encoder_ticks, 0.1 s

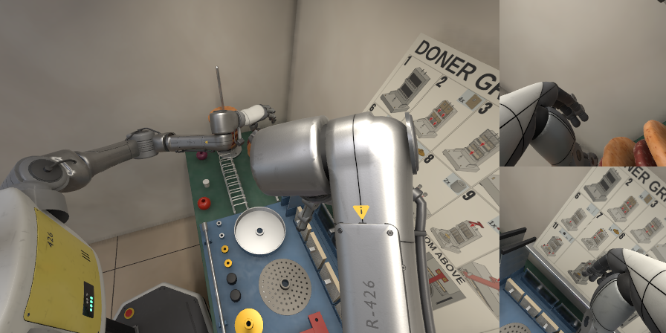R joints 89 59 -43 95 -107 100 -130, 620 -170 511, 0 0 -100, 100 0 0, 104, tips 9 -10 133, 25 112 135, 7 113 135, -11 113 131. L joints 39 48 -35 98 4 -62 46, 796 353 265, 49 27 -83, -86 5 -50, 49, tips 13 -18 134, 25 -84 135, 6 -83 135, -12 -85 131. Torso joints 688. Base. Camera 400 -318 899, 28 60 -75, 88 -46 -4
3061,2725,1563,3132,834,3191,565,104,9,-10,133,25,112,135,7,113,135,-11,113,131,2495,2589,1654,3167,2088,1345,2576,49,13,-18,134,25,-84,135,6,-83,135,-12,-85,131,688,0,0,2048

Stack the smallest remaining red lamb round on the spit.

3061,2725,1564,3132,834,3191,565,104,9,-10,133,25,112,135,7,113,135,-11,114,131,2550,2588,1638,3126,2236,1316,2516,50,13,-18,134,25,-84,135,6,-83,135,-12,-85,131,688,0,0,2048
